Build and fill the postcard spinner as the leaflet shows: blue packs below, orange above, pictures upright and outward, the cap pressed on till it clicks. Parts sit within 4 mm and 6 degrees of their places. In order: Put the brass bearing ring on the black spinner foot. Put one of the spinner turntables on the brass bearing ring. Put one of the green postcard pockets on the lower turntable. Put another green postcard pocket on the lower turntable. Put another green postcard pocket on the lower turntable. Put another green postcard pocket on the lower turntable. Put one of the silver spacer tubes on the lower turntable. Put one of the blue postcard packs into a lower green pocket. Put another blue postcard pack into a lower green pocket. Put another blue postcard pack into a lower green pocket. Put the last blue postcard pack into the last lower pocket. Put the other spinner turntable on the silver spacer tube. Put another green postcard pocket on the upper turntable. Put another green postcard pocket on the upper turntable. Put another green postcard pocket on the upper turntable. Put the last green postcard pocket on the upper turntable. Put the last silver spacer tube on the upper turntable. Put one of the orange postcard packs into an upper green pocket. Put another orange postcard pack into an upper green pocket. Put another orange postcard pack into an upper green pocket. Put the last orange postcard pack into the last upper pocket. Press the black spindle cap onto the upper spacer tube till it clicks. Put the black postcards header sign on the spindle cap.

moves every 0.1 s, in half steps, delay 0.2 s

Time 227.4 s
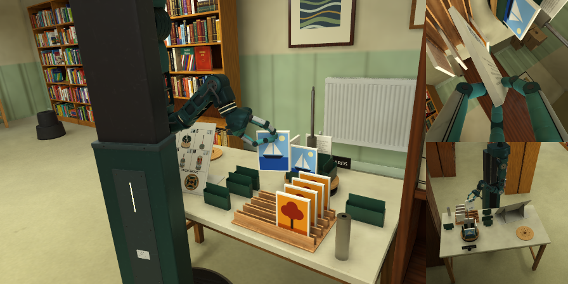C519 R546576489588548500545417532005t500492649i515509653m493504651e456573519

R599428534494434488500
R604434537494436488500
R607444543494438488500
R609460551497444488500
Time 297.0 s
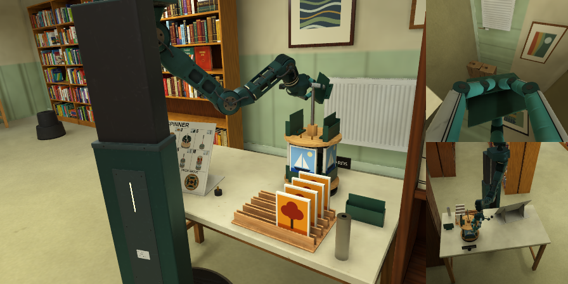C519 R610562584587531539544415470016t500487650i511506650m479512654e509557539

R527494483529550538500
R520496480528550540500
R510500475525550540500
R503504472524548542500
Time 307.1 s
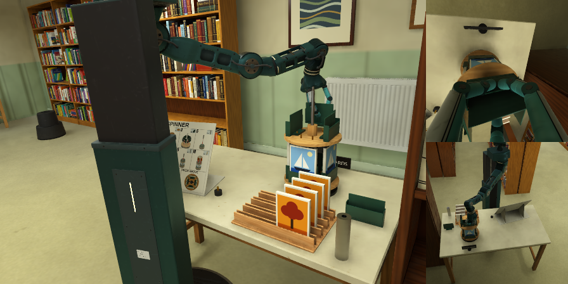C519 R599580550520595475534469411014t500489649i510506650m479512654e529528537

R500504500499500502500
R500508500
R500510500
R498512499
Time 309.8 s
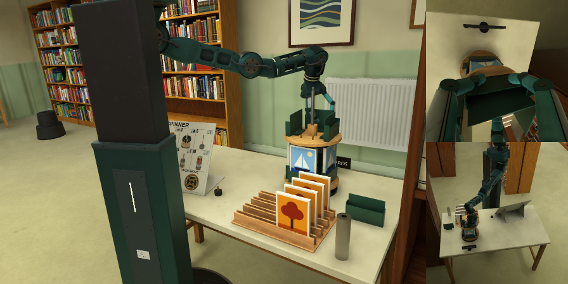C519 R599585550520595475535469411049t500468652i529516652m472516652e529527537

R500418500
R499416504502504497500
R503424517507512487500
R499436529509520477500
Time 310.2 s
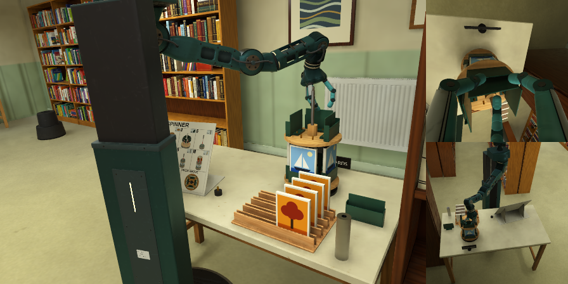C519 R599567551521595475533469411048t500468652i528516652m472516652e530523537

R490456537513526472500
R479472539518530471500
R469488539523532472500
R459498540527532473500
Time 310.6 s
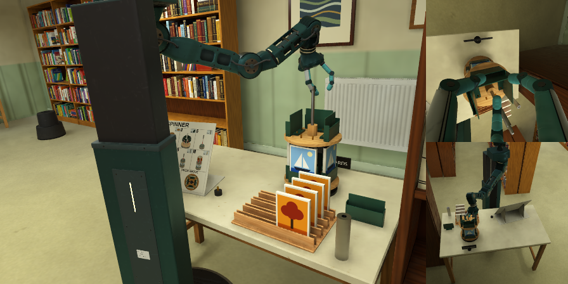C519 R598557557532592478515472405048t500468652i528516652m472516652e525534540

R449508537531532473500
R439514540537530472500
R426520541540528472500
R418524539543524472500
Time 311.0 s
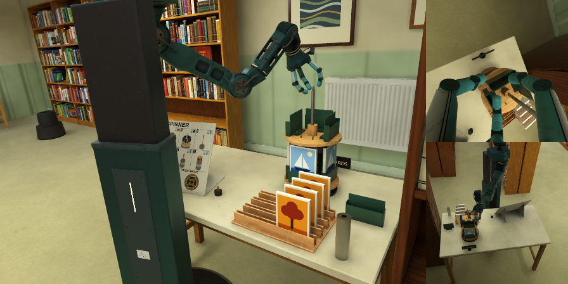C519 R590557565546588488489493401048t500468652i528516652m472516652e513553541

R418524532540516475500
R428524525532508479500
R450520515520504485500
R467516508513502492500
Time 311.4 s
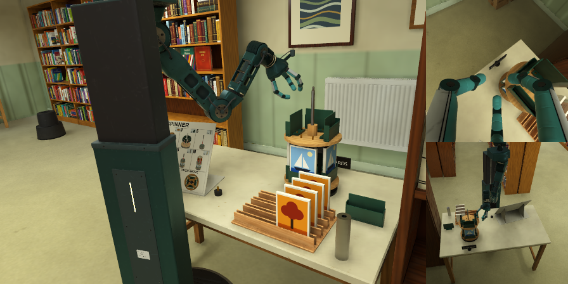C519 R573561573562578505476525406048t500468652i528516652m472516652e490572538

R485510504
hold
hold
hold
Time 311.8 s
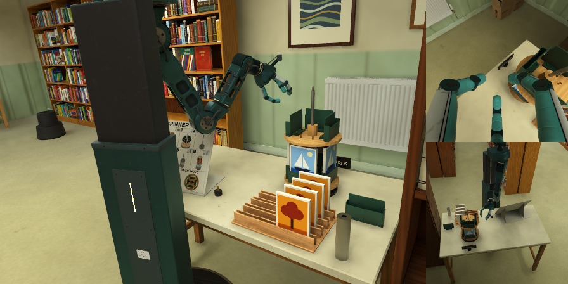C519 R567564575566574511476534409048t500468652i528516652m472516652e483575536

B499500501
B495500507
B487500520
R498498499 B477499536
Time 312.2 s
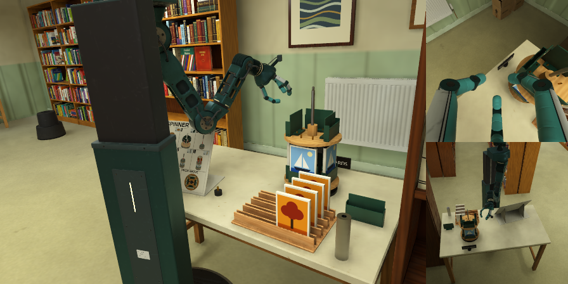C519 R567564576566574511477534409048t500468652i528516652m472516652e483575535

R497496498 B468499550
R495496496 B461498560
R495498496 B455497568
B452497574
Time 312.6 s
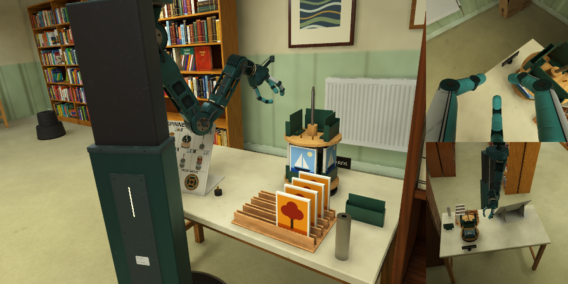C519 R556564579564575518487534407048t500468652i528516652m472516652e475575529

R500500500 B450496575
B450496576
B453497571
B458497563
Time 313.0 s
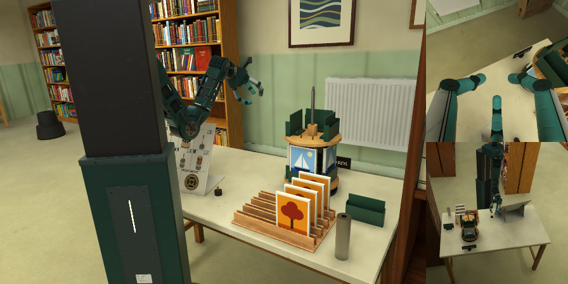C519 R528564582558574533510534406048t500468652i528516652m472516652e464575515

B464498554
B471498542
R504502503 B480499528
B490499514
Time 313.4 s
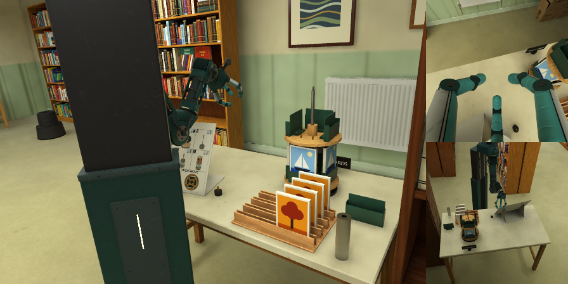C519 R512564579552574542524534409048t500468652i528516652m472516652e458575503

R503502503 B498499500
B500499488
B499499478
B497500467
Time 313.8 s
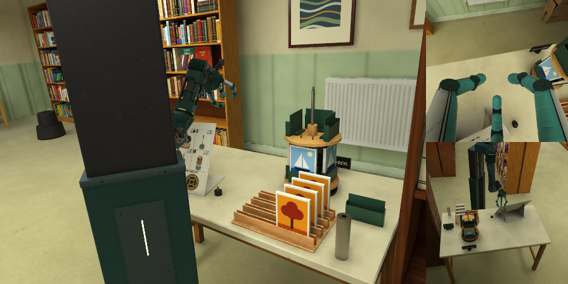C519 R509564578551574543527534410048t500468652i528516652m472516652e458575501

R502498495 B496500457
R502498495 B494500448
B494500440
R500500500 B493500432
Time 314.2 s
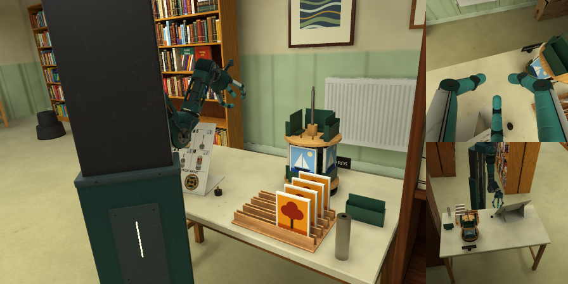C519 R525564567556574537515534407048t500468652i528516652m472516652e464575497

B493500426
R502500499 B492500421
B492500418
B491500416
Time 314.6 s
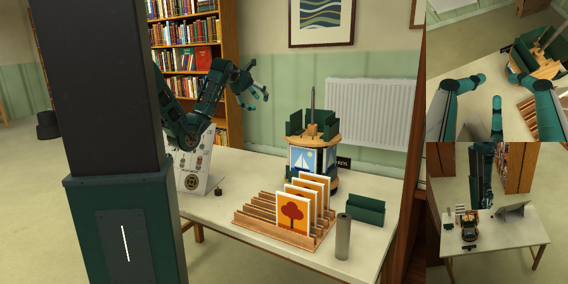C519 R544564547562574526499534406048t500468652i528516652m472516652e473575488

B492500416
B492500417
B492500420
B492500424
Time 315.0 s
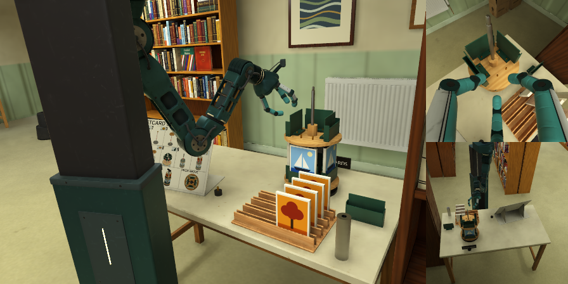C519 R564564516566574511476534409048t500468652i528516652m472516652e481575476

B493500429
B493500437
B494500445
B495500454
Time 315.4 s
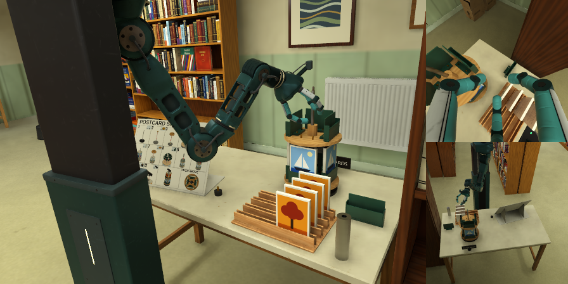C519 R576564482567575495456534417048t500468652i528516652m472516652e485575464

R499500502 B496500464
R499500504 B497499476
B499499487
R499500504
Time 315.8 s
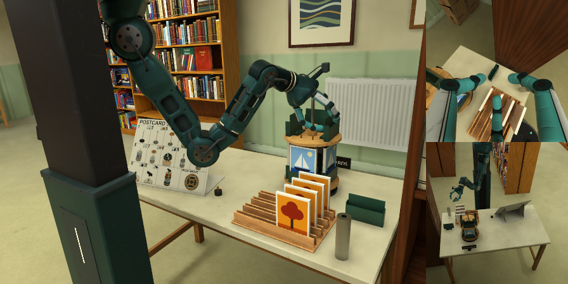C519 R579564466566574488447534422048t500468652i528516652m472516652e487575457

hold
hold
hold
hold
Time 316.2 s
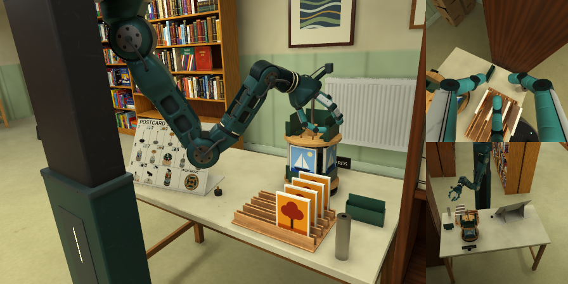C519 R579564465565574487446534423048t500468652i528516652m472516652e487575457

B500500500 E502500
E516500
E541500
E564500
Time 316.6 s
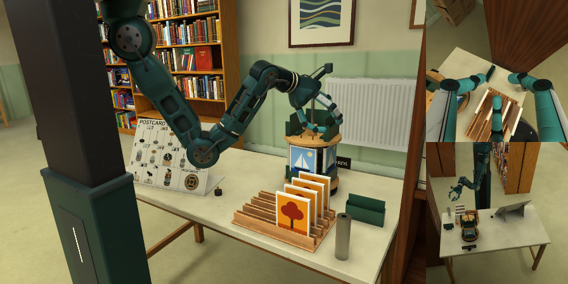C519 R579564465566574487446534423048t500468652i528516652m472516652e487575457

E571500
E554500
hold
hold
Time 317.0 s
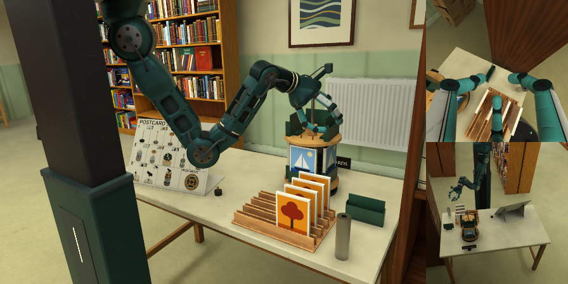C519 R579564465565574487446534423048t500468652i528516652m472516652e487575457

hold
hold
hold
hold
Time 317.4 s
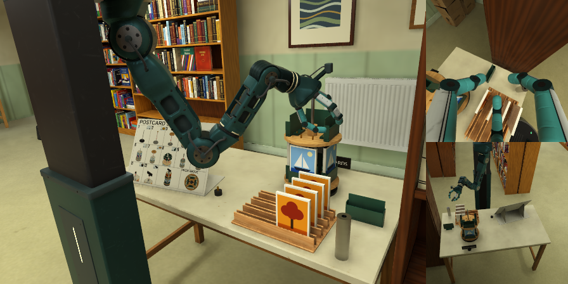C519 R579564465565574487446534423048t500468652i528516652m472516652e487575457

R500484500
R504470501499500502500
R522458503500500507500
R545460504500500514500
R569476508499500523500
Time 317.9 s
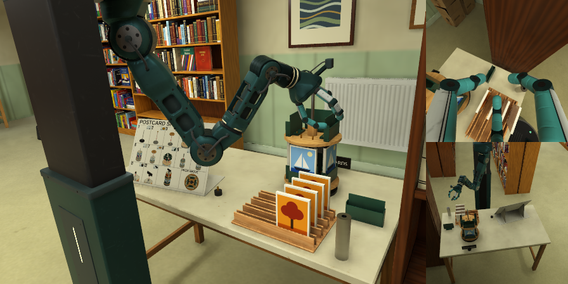C519 R581559465564576487446533423048t500468652i528516652m472516652e493572457

R584498510498500528500
R583516512497500529500
R576526512497500529500
R564534511498498528500
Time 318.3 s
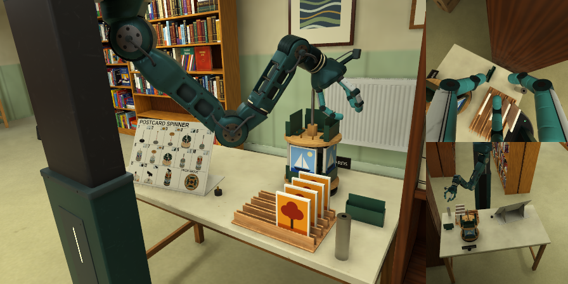C519 R596558467548586486440521422048t500468652i528516652m472516652e511558459

R554540512497498527500
R543548512498498525500
R536552512499498523500
R523560508499498519500
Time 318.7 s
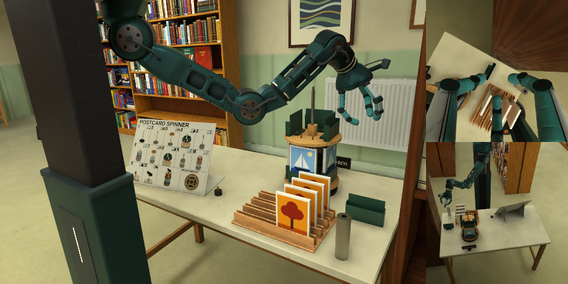C519 R608568469527595484438505422048t500468652i528516652m472516652e522545460

R511560505499500512500
R503552502
R502536501
R500520500
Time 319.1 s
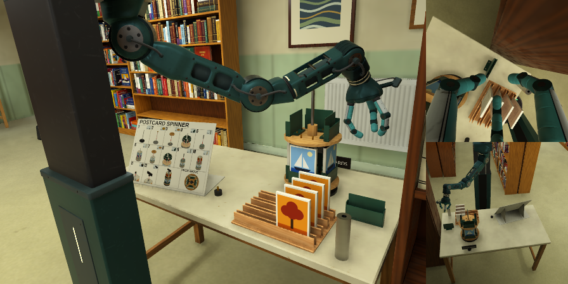C519 R611579470520597484438500422048t500468652i528516652m472516652e525540461

hold
hold
hold
R500504500
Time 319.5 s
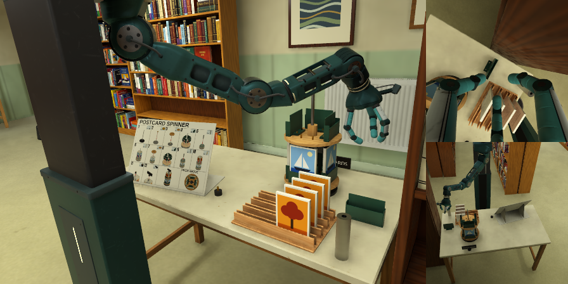C519 R611580470520597484438500422048t500468652i528516652m472516652e524541461

R499512502e500512500
R499524502e500526500
R500536500e500538500
R500546500e500542500
R500552500e498544499
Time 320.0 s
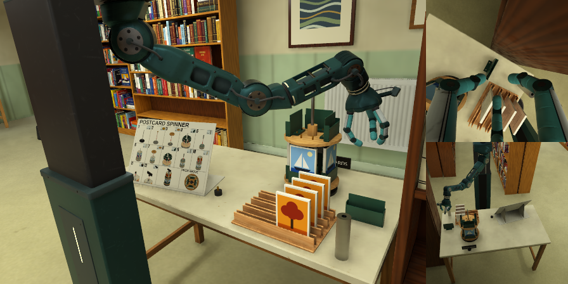C519 R611585470520597484438500421048t500468652i528516652m472516652e524545461

R500550500e500544500
R500544500e500544500
R500540500e500542500
R500540500e500542500
